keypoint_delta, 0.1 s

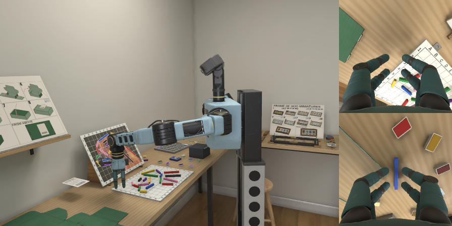R 322 551 2077, 0 100 0, 48 0 -88, 25, tips 19 -21 131, 19 20 131, -19 20 130, -19 -21 131. L -265 517 1177, 0 100 0, -20 0 98, 25, tips 19 21 131, 19 -21 131, -19 -21 131, -19 21 131. Base. Camera 585, -1 15 99, 100 4 0

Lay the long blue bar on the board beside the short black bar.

R498507498503500496497500505t500504500i500496500m500496500r500504500 L500500500499500505501500496t500500500i500499500m500499500r500500500 B500500500
